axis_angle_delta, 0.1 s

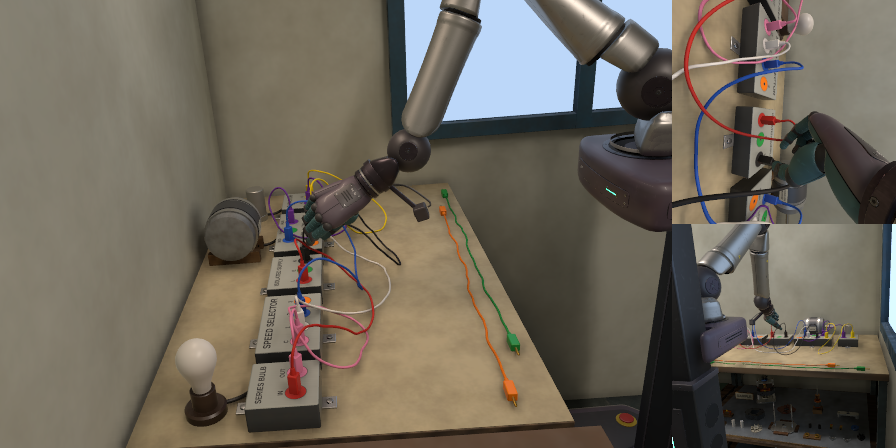R 635 -57 102, 47 -49 -73, 73 68 2, 11, tips 15 28 124, 15 65 125, 6 44 74, -10 40 66, -21 39 59. Base. Camera 600 985 580, 0 -92 -40, -100 3 -8

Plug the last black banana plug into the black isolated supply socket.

position: -3.8 4.8 2.8; rotation: 0.82 0.32 -0.47 9.5; thumb: 0.0 0.0 0.0; index: 0.0 0.0 0.0; middle: 0.0 0.0 0.0; ring: 0.0 0.0 0.0; little: 0.0 0.0 0.0
base: 0.0 0.0 0.0
